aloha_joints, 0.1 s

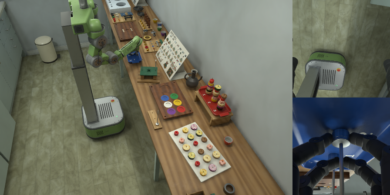R joints -27 -23 80 47 69 -111 -120, 419 126 884, -8 56 -82, -99 -14 0, 19, tips 19 -17 146, 18 18 146, -18 7 143, -18 -7 142. L joints 89 27 56 23 130 135 -133, 95 750 934, 0 0 -100, 100 10 0, 126, tips 18 74 147, 18 -74 147, -18 -74 147, -18 74 147. Torso joints 682. Base. Camera 4 -1731 2141, 20 67 -71, 96 -29 0
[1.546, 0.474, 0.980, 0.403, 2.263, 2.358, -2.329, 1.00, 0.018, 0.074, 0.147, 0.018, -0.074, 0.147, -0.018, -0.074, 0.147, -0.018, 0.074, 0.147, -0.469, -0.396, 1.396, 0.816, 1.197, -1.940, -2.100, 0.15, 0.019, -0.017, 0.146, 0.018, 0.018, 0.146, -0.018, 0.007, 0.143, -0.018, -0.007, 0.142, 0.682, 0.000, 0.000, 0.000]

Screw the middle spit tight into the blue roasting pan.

[1.545, 0.473, 0.980, 0.404, 2.264, 2.356, -2.327, 1.00, 0.018, 0.074, 0.147, 0.018, -0.074, 0.147, -0.018, -0.074, 0.147, -0.018, 0.074, 0.147, -0.567, -0.634, 1.446, 1.034, 0.855, -1.626, -1.733, 0.03, 0.019, -0.007, 0.143, 0.018, 0.003, 0.142, -0.018, 0.004, 0.142, -0.018, -0.003, 0.142, 0.682, 0.000, 0.000, 0.000]
